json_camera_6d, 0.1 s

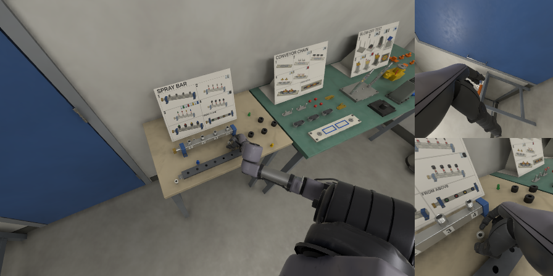R 125 31 914, -56 25 79, 52 -63 57, 18, tips 15 23 124, 22 69 125, 5 43 74, -11 40 66, -27 38 60. L -500 541 511, -66 56 50, 66 75 3, 96, tips 15 12 123, 26 -105 124, 5 -106 125, -16 -106 122, -40 -102 103. Base. Head -53 56. Camera 1655, 0 -56 -83
{"right": {"position": [0.125, 0.031, 0.914], "rotation": [-0.644, -0.732, -0.223, 0.520, -0.632, 0.574], "gripper": 0.018, "thumb": [0.015, 0.023, 0.124], "index": [0.022, 0.069, 0.125], "middle": [0.005, 0.043, 0.074], "ring": [-0.011, 0.040, 0.066], "little": [-0.027, 0.038, 0.060]}, "left": {"position": [-0.500, 0.541, 0.511], "rotation": [0.358, -0.349, 0.866, 0.656, 0.754, 0.033], "gripper": 0.096, "thumb": [0.015, 0.012, 0.123], "index": [0.026, -0.105, 0.124], "middle": [0.005, -0.106, 0.125], "ring": [-0.016, -0.106, 0.122], "little": [-0.040, -0.102, 0.103]}, "base": [0.000, 0.000, 0.000], "head": [-0.923, 0.979]}

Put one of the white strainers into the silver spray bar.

{"right": {"position": [0.125, 0.031, 0.914], "rotation": [-0.644, -0.732, -0.223, 0.520, -0.632, 0.575], "gripper": 0.010, "thumb": [0.015, 0.029, 0.124], "index": [0.022, 0.065, 0.125], "middle": [0.005, 0.044, 0.074], "ring": [-0.011, 0.039, 0.066], "little": [-0.027, 0.038, 0.060]}, "left": {"position": [-0.500, 0.541, 0.511], "rotation": [0.358, -0.348, 0.866, 0.656, 0.754, 0.033], "gripper": 0.096, "thumb": [0.015, 0.012, 0.123], "index": [0.026, -0.105, 0.124], "middle": [0.005, -0.106, 0.125], "ring": [-0.016, -0.106, 0.122], "little": [-0.040, -0.102, 0.103]}, "base": [0.000, 0.000, 0.000], "head": [-0.923, 0.979]}
